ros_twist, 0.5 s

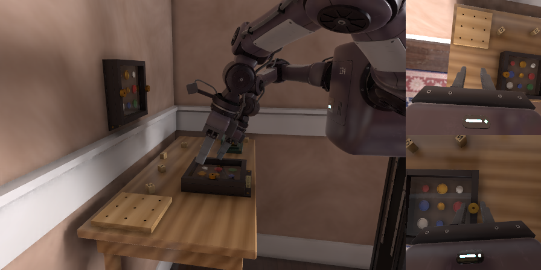R 471 -180 66, 47 5 -88, 11 -99 0, 32. L 478 159 174, 40 -3 -92, 2 -100 4, 34. Base. Camera 368 771 383, 17 -95 -25, -98 -17 0

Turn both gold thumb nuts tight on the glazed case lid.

right_twist: {linear: {x: 0.000, y: -0.001, z: -0.001}, angular: {x: -0.01, y: 0.13, z: 0.00}}
right_gripper: {position: 0.032}
left_twist: {linear: {x: -0.005, y: -0.149, z: -0.052}, angular: {x: -0.08, y: 0.42, z: 0.57}}
left_gripper: {position: 0.034}
cmd_vel: {linear: {x: 0.000, y: 0.000}, angular: {z: 0.000}}
